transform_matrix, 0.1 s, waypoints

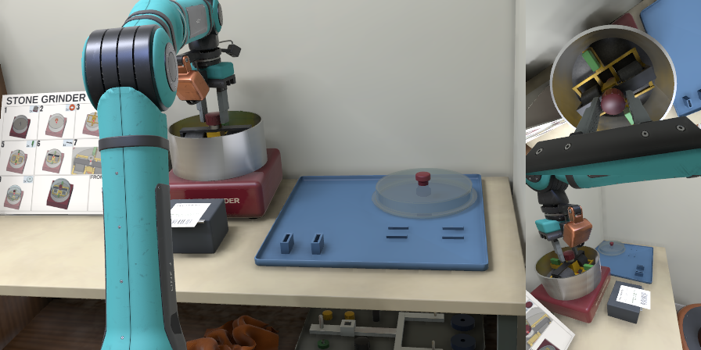R 813 -206 966, 1 -1 -100, -66 -75 0, 45. Camera -726 -94 1369, 93 -13 -34, -17 -98 -11
matrix: 0.753 -0.658 0.007 0.813 -0.658 -0.753 -0.005 -0.206 0.009 -0.001 -1.000 0.966; gripper: 0.045

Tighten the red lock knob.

matrix: 0.852 -0.524 0.007 0.813 -0.524 -0.852 -0.003 -0.205 0.008 -0.001 -1.000 0.966
